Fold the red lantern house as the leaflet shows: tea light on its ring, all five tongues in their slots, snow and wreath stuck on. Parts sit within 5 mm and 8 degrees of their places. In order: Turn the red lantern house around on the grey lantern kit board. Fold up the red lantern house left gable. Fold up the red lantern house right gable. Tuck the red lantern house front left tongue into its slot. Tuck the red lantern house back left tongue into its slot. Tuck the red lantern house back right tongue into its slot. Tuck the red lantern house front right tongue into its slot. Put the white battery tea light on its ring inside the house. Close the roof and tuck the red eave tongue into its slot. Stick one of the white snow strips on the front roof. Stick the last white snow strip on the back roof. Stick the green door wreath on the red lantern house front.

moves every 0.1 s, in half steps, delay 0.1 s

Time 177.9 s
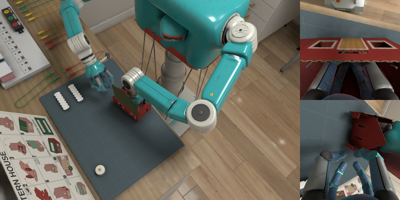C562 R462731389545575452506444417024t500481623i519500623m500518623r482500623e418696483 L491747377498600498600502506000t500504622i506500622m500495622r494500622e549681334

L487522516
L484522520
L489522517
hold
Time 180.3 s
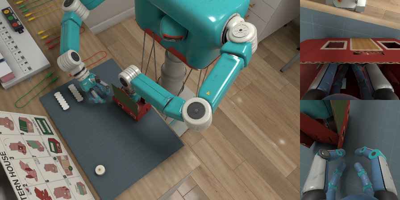C562 R461740379560570462420549465031t500477623i523500623m500522623r477500623e424701472 L488748379498600498600502506000t500504622i506500622m500496622r494500622e545682336

R516508499492492488500
R516504513490490485500 L502520503
R515502519492494488500e501514519
R516500521
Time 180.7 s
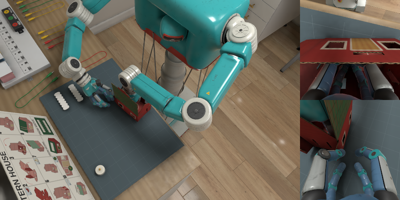C562 R465742378569562463428556459031t500477623i523500623m500522623r477500623e428706470 L488748379498600498600502506000t500504622i506500622m500496622r494500622e545682337

R514498517
R512500514
R509500506500498500500
R508500502500494500500t500498501 Lt500472476
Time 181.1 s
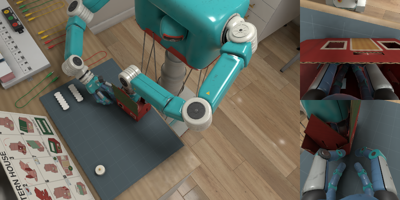C562 R468742382571560462429557458030t500479623i523500623m500522623r477500623e427707474 L488748379498600498600502506000t500504622i506500622m500496622r494500622e545682336

R508498497500488500500
R507498493500482500500
R506498491500476500500t500498501
R506498491500472500500
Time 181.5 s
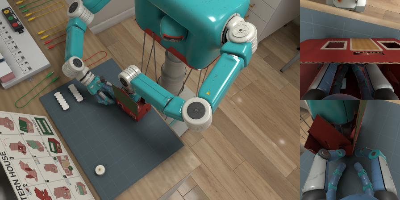C562 R469742381573560468433556452031t500478623i523500623m500522623r477500623e428706471 L488748379498600497600502506000t500504622i506500622m500496622r494500622e545682336

R504498492500470500500
R506498494500472500500
R503498498500484500500t500499500
R502498499500494500500
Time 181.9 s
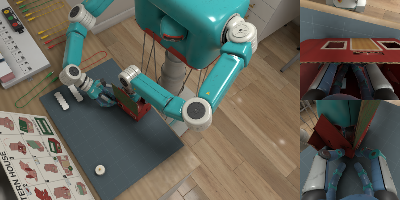C562 R471742380579560484445557439032t500477624i523500623m500522623r477500623e432703461 L488748379498600498600502506000t500504622i506500622m500496622r494500622e545682336

hold
Rt500501499
Rt500501500i500500501
Rt500501500
R497498502501502502500
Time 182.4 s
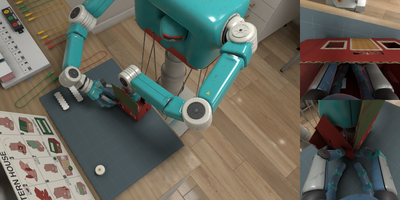C562 R471742380579560486446557437032t500477623i522500623m500522623r477500623e432703460 L488748379498600498600502506000t500504622i506500622m500496622r494500622e545682336

R487490513502514503500
R474482527504528509500
R466474542504540521500
R470468549502538528500
